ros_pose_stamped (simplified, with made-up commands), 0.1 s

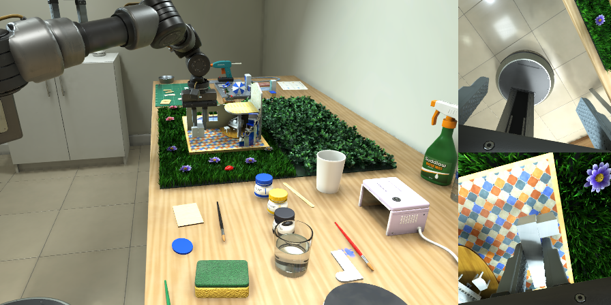R 671 -236 831, 0 0 -100, -70 71 0, 19. L 404 0 1152, 0 0 -100, 0 -100 0, 110. Camera -235 -986 1246, 75 52 -40, 57 -82 0
right_pose: {position: {x: 0.6707, y: -0.2355, z: 0.8306}, orientation: {x: -0.380, y: 0.925, z: 0.001, w: 0.002}}
right_gripper: {position: 0.0192}
left_pose: {position: {x: 0.4040, y: -0.0004, z: 1.1522}, orientation: {x: -1.000, y: 0.000, z: 0.000, w: 0.001}}
left_gripper: {position: 0.1100}

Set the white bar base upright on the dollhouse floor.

right_pose: {position: {x: 0.6754, y: -0.2473, z: 0.8116}, orientation: {x: -0.381, y: 0.925, z: -0.001, w: 0.002}}
right_gripper: {position: 0.0145}
left_pose: {position: {x: 0.4041, y: 0.0002, z: 1.1522}, orientation: {x: -1.000, y: 0.000, z: 0.000, w: 0.000}}
